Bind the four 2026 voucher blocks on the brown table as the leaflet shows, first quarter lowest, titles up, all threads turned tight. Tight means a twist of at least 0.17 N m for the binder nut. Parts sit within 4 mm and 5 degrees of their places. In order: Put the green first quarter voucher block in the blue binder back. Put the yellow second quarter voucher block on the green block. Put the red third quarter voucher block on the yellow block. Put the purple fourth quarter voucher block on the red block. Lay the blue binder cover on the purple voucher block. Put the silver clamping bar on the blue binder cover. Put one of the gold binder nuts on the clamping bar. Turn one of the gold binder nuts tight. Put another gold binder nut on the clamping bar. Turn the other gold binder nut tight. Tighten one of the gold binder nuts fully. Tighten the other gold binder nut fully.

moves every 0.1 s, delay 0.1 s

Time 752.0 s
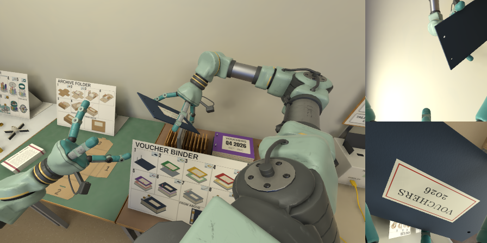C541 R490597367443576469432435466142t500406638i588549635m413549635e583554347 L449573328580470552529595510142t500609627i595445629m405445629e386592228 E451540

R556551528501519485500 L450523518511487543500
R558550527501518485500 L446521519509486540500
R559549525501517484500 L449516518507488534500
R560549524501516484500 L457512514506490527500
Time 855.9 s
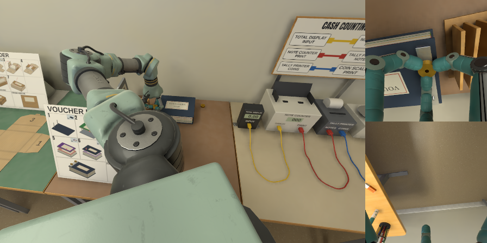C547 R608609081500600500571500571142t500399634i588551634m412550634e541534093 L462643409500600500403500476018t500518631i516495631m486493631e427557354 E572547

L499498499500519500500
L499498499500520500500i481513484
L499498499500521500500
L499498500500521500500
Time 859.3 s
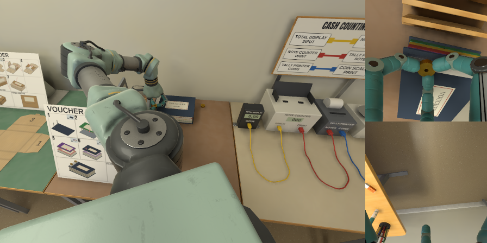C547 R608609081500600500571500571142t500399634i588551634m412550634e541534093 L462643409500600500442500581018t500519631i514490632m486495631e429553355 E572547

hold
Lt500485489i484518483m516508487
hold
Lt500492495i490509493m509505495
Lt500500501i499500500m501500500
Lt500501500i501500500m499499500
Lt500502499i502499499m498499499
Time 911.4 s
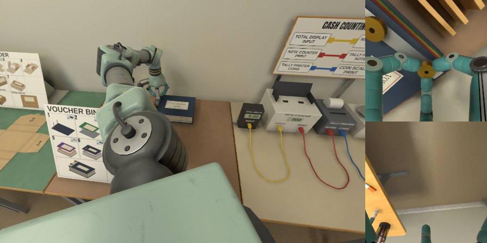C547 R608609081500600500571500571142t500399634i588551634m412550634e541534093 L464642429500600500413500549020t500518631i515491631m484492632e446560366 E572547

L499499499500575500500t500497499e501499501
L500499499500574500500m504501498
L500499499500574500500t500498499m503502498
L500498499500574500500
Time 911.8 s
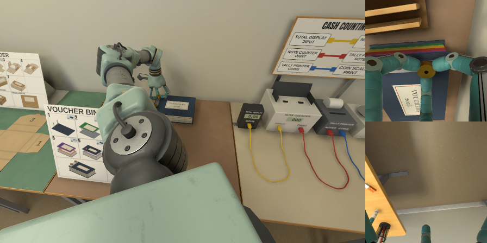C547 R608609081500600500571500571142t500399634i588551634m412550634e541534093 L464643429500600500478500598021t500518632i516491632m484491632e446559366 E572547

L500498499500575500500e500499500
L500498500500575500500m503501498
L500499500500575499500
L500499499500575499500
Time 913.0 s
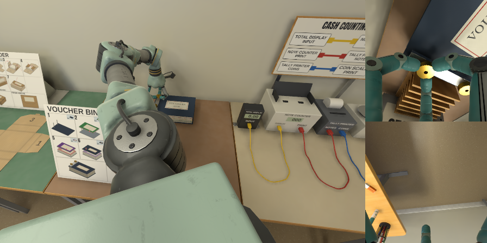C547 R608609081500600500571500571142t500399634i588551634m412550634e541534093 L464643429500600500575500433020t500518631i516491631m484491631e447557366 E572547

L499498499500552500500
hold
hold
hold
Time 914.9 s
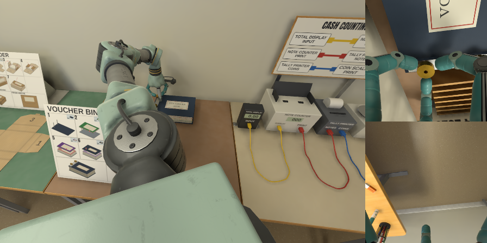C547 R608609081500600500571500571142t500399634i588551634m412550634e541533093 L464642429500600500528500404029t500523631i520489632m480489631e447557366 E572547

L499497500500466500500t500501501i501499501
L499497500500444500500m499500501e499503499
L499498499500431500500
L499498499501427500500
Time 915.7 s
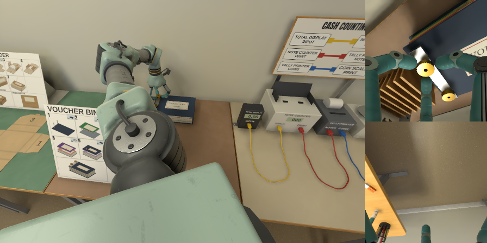C547 R608609081500600500571500571142t500399634i588551634m412550634e541534093 L464642429500600500600500493032t500524633i521488633m479488633e446558366 E572547

L499499499500425500500
L499499499500425500500
L499498499500425500500e498503499
L499498500500426500500
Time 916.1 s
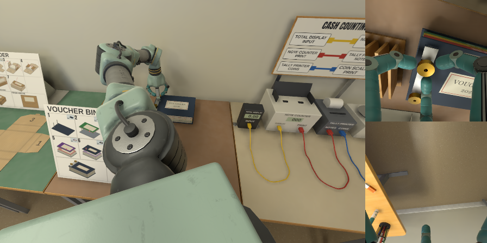C547 R608609081500600500571500571142t500399634i588551634m412550634e541534093 L464642429500600500571500570032t500524633i521488633m479488633e446558366 E572547

L499499499500426500500
L499499499500426500500e499502500
L499499499500425500500
L500499500500425500500e500505500
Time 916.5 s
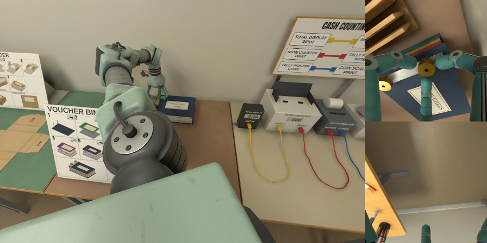C547 R608609081500600500571500571142t500399634i588551634m412550634e541534093 L464642429500600500496500600032t500524633i521488633m479488633e445559365 E572547

L500499500500425500500
L500499500499426500500
L499499499499426500500
L499499499500426500500e499503499
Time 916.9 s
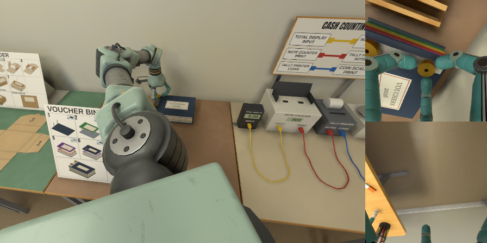C547 R608609081500600500571500571142t500399634i588551634m412550634e541534093 L464642429500600500423500563032t500524633i521488633m479488633e445560365 E572547

L499499499500425500500
L499499499500425500500
L499499500500425500500e499504498
L499499500500426500500
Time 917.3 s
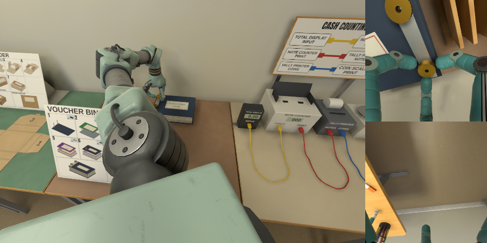C547 R608609081500600500571500571142t500399634i588551634m412550634e541534093 L464642429500600500401500485032t500524633i521488633m479488633e445561365 E572547

L500499500500426500500
L499499499500426500500e499504499
L499500499500425500500
L499500499500438500500
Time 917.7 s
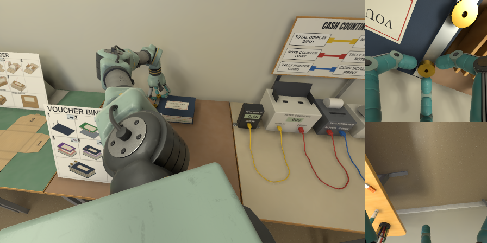C547 R608609081500600500571500571142t500399634i588551634m412550634e541534093 L464642429500600500445500416032t500524633i521488633m479488633e445562365 E572547

L499500500500460500500
hold
hold
hold
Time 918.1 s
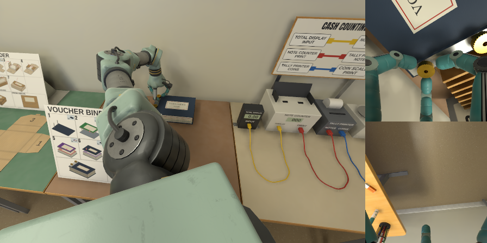C547 R608610081500600500571500571142t500399634i588551634m412550634e541534093 L464643429500600500487500401032t500524633i521488633m479488633e445563365 E572547

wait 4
L499500499
hold
hold
L500499500
hold
hold
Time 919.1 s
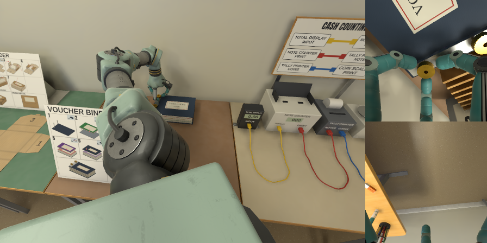C547 R608610081500600500571500571142t500399634i588551634m412550634e541534093 L464643429500600500488500401032t500524633i521488633m479488633e445563365 E572547

Lt500495500i496502500m504502500
L499499500500504500500m505502500
L499499500500523500500t500498500i498501500m502501500e501502501
L499499500500546500500t500496498i494503497m506503497
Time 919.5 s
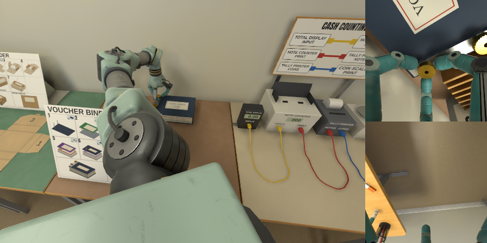C547 R608610081500600500571500571142t500399634i588551634m412550634e541534093 L464643429500600500487500401026t500520633i518490633m481490633e445563365 E572547

L499499500500564500500t500492495i488507492m512507492
L499499499500571500500t500488493i485509489m516509489e500497500
L500498499500573500500t500490494i488508491m512507491
L499498499500574499500t500492495i491507493m510505493
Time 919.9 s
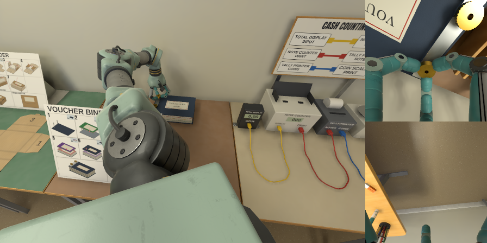C547 R608609081500600500571500571142t500399634i588551634m412550634e541534093 L464643429500600500434500425019t500518631i514491631m485492631e446562365 E572547

L499498500500575499500t500494497i493506495m508503495e502498502
L499498500500575500500t500496497i494505496m506502496
L500498500500575500500t500497498i496504497m505502497
L500498500500574500500i496504497m504501498e502499501
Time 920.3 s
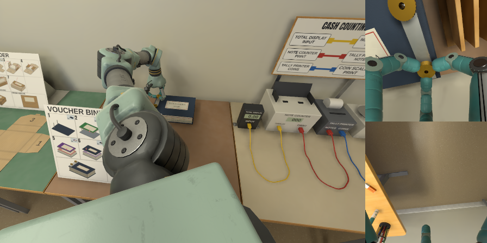C547 R608609081500600500571500571142t500399634i588551634m412550634e541534093 L464643429500600500400500499019t500518631i515491631m485492631e446561365 E572547

L499498500500574500500t500498499i497504498m503501499
L499499500500574500500
L499499499500575500500
L499499500500575500500m502501498e501498500
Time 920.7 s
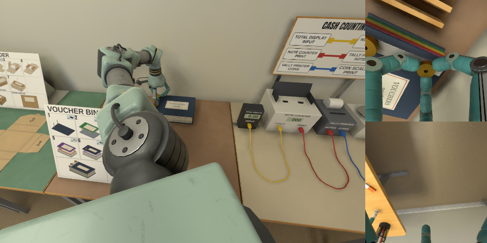C547 R608609081500600500571500571142t500399634i588551634m412550634e541534093 L464643429500600500432500573021t500519632i516491632m485491632e446560366 E572547

L499499500500575499500
L499499500500574499500i497503497
L499499500500574499500i496503497
L500499500500574500500i496504497m504502498e501500500
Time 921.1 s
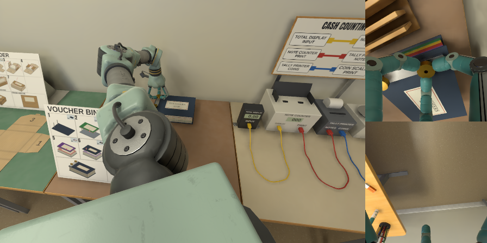C547 R608609081500600500571500571142t500399634i588551634m412550634e541534093 L464643429500600500509500600021t500518631i516491632m484491632e446559366 E572547

L500498500500575500500m505502498
L500498500500575500500t500497498i495504496m505502497
L500498499500575500500
L500499500500575500500i495504497
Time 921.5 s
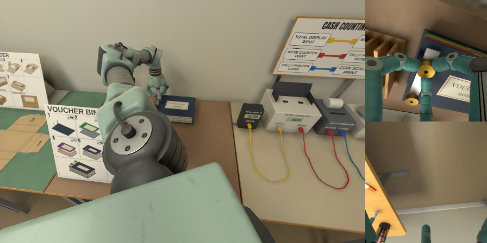C547 R608609081500600500571500571142t500399634i588551634m412550634e541534093 L464643429500600500580500560020t500518631i516491631m484491632e447559366 E572547

L500499499500575499500t500498499e500499500
L500498500500574499500m505502497
L499498499500574499500t500497499i495504497m506502497
L499498499500574500500e499502500
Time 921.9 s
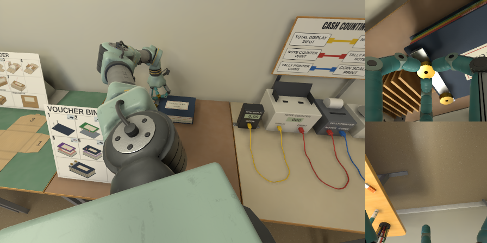C547 R608609081500600500571500571142t500399634i588551634m412550634e541534093 L464643429500600500598500480020t500518631i515491631m484491631e447558366 E572547

L500499499500575500500
L500499499500571500500
L499498500500551500500t500498499i496503497m505501498
L499498500500528500500
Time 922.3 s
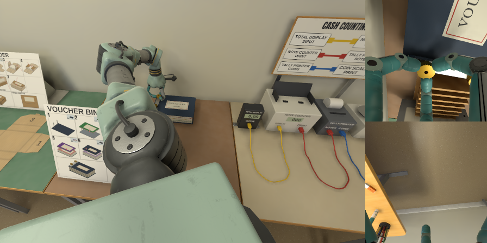C547 R608609081500600500571500571142t500399634i588551634m412550634e541534093 L464643429500600500551500414020t500518631i515491631m484491631e447558366 E572547

hold
L499499499500503500500i497503498
hold
hold
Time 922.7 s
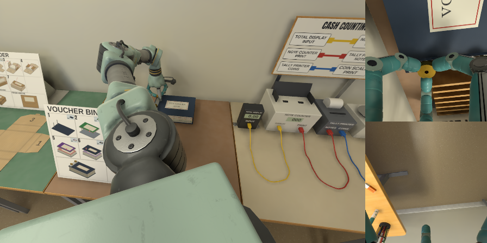C547 R608609081500600500571500571142t500399634i588551634m412550634e541534093 L464643429500600500528500404020t500518632i515491631m484491632e447558366 E572547

Lt500499499i498501499m502501499
L500498500t500501500i499500500m500501500
Lt500502500i501499500m499499500
Lt500503500i502499500m497498500
L499498499t500504500i504498500m497498500
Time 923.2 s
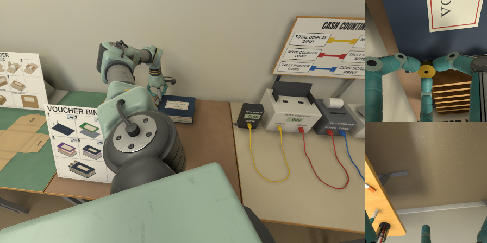C547 R608609081500600500571500571142t500399634i588551634m412550634e541534093 L464643429500600500528500404022t500520632i516491632m483491632e447558366 E572547

Lt500503500
hold
Li502499500m499499500
L499499500500487500500t500501501i502499501
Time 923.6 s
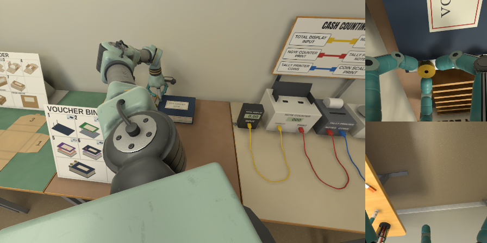C547 R608609081500600500571500571142t500399634i588551634m412550634e541534093 L464642429500600500528500404029t500523632i519489632m480489632e447558366 E572547

L499498500500465500500
L500497500500444500500e499502498
L499497499500432500500
L499498499500427500500
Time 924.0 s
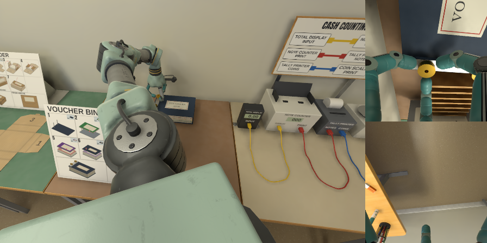C547 R608609081500600500571500571142t500399634i588551634m412550634e541534093 L464642429500600500555500416032t500524633i521488633m480488632e447558366 E572547

L499499499500426500500
L500499500501425500500e498502499
L500499500501426500500
L499499500500425500500
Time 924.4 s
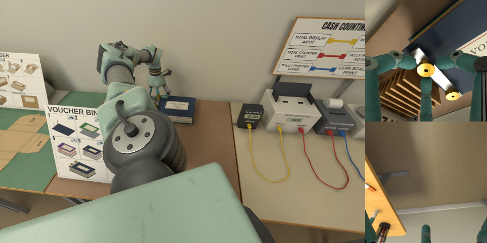C547 R608610081500600500571500571142t500399634i588551634m412550634e541534093 L464642429500600500599500484032t500524633i521488633m480488632e447558366 E572547

L499499499500426500500e499503499
L499499499500425500500
L500499499500426500500
L499499499500425500500e499504500
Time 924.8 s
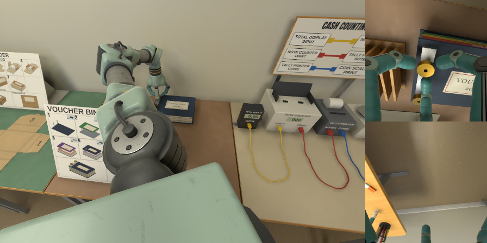C547 R608609081500600500571500571142t500399634i588551634m412550634e541534093 L464642429500600500578500563032t500524633i521488633m480488632e446559366 E572547

L499499500500425500500
L499499500500425500500
L499499500500426500500
L499498499500426500500e499503500
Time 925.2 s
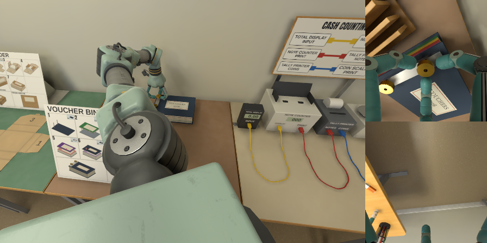C547 R608609081500600500571500571142t500399634i588551634m412550634e541534093 L464642429500600500505500600032t500524633i521488633m480488632e446560366 E572547

L499498499500426500500
L500499499500425500500
L499499499500425500500e499503499
L499499500500425500500
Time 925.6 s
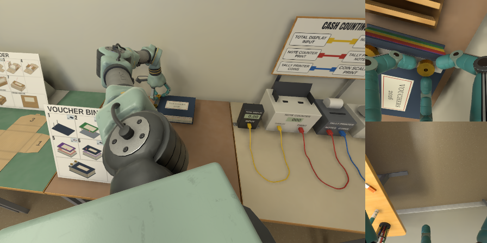C547 R608609081500600500571500571142t500399634i588551634m412550634e541534093 L464642429500600500429500571032t500524633i521488633m480488632e445560365 E572547

L499499500500426500500
L499499500500426500500e500504500
L500499500500426500500
L500499499500425500500
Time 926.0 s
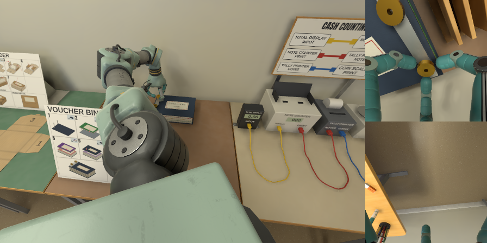C547 R608610081500600500571500571142t500399634i588551634m412550634e541534093 L464642429500600500400500495032t500524633i521488633m480488632e446561365 E572547

L499499499500425500500e499505499
L499499499500425500500
L499500499500426500500
L499501500500438500500e501505500
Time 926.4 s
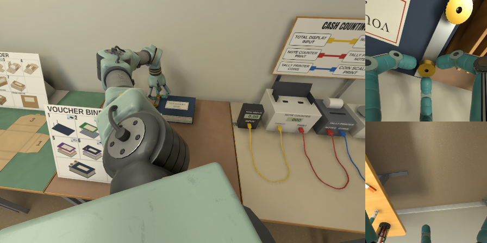C547 R608609081500600500571500571142t500399634i588551634m412550634e541534093 L464642429500600500438500422032t500524633i521488633m480488632e445562365 E572547

L499500500500460500500
hold
L499499499
hold
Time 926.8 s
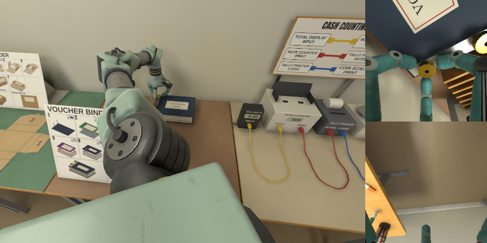C547 R608609081500600500571500571142t500399634i588551634m412550634e541534093 L464642429500600500488500401032t500524633i521488633m480488632e445563365 E572547

hold
Lt500495500i496502500m503502501
L499500499500504499500t500494500m504502501
L499500499500523499500i496502500m504502500
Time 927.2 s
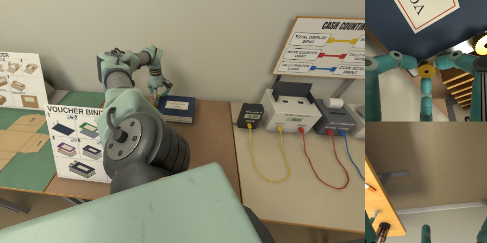C547 R608609081500600500571500571142t500399634i588551634m412550634e541534093 L464643429500600500489500401029t500522633i520489633m481489633e445564365 E572547

L499500499501546499500t500498499i497502498m503502498
L499499499501564500500t500495497i492504495m507504495e498497499
L500499499501571500500t500492495i489507492m511506492
L500498499500573500500t500492495i489507493m512506492
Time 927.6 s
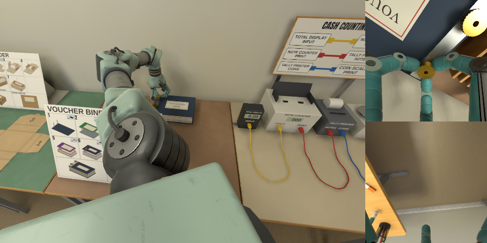C547 R608609081500600500571500571142t500399634i588551634m412550634e541534093 L464643429501600500443501418021t500518632i516490631m483491632e445563364 E572547

L500498500500574500500t500494496i492506494m510505494e503498502
L500498499500574500500t500496497i493504496m508504495
L500498499501574500500i495503497m507503497
L500498499501574500500t500497498m506502497
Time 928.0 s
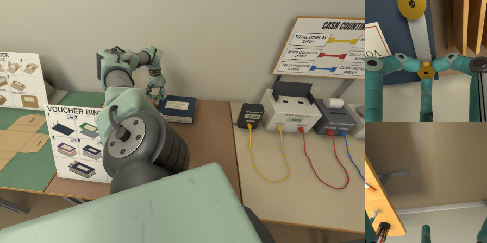C547 R608609081500600500571500571142t500399634i588551634m412550634e541534093 L464643429501600500401501486020t500518631i515491631m484492631e445562365 E572547

L500498499501574500500i496502497m505502497e501496502
L500498499500574500500i497502498
L500498500500574500500t500497498m505501497e502499500
L500498500500574500500
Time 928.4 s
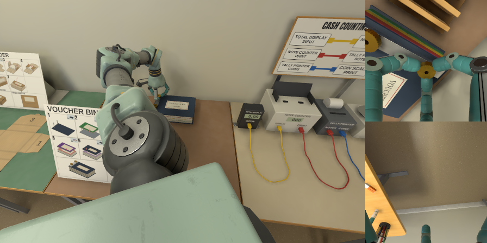C547 R608609081500600500571500571142t500399634i588551634m412550634e541534093 L464643429501600500423501564020t500519632i515491631m484492631e445561365 E572547

L500498499501574500500
L499498499501574500500
L499498499501574500500i495503497m504502497e499499500
L499498499500574500500
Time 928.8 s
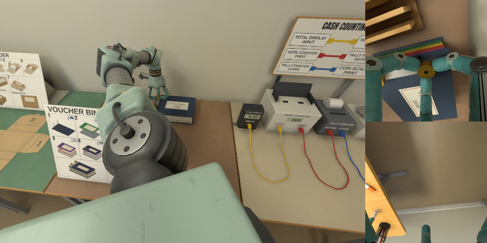C547 R608609081500600500571500571142t500399634i588551634m412550634e541534093 L464643429501600500496500600021t500519632i516491631m484491631e446560365 E572547

L499498499500574500500
L500498499501574500500e500499501
L500498499501574500500t500496498m505502497
L500498499501574500500
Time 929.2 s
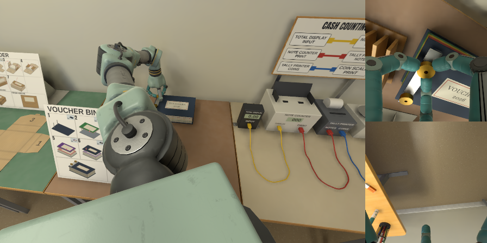C547 R608609081500600500571500571142t500399634i588551634m412550634e541534093 L464643429500600500571500570021t500518631i516491631m484491631e446559366 E572547

L500498499500574500500m505503497e501500500
L500498499500574500500
L500498499500574500500t500497498
L499498499500574500500
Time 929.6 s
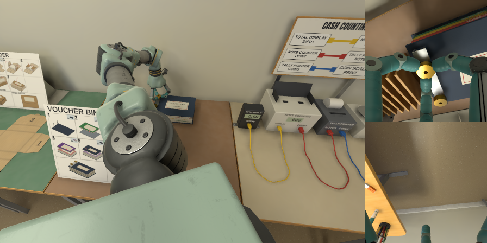C547 R608609081500600500571500571142t500399634i588551634m412550634e541534093 L464643429500600500600500494020t500518631i516491631m484491631e446559366 E572547

L499498499501574500500e499499500
L499498499501574500500
L500498499500570500500
L500498499500551500500m504502498
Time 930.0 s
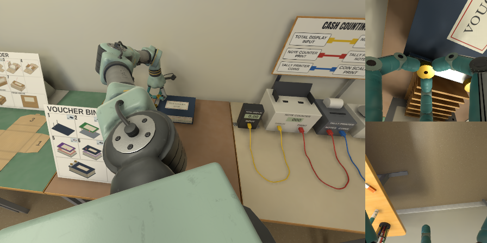C547 R608609081500600500571500571142t500399634i588551634m412550634e541534093 L464643429500600500563500422020t500518631i516491631m484491631e446558366 E572547

L500498499500529500500
hold
Lm506502497
hold
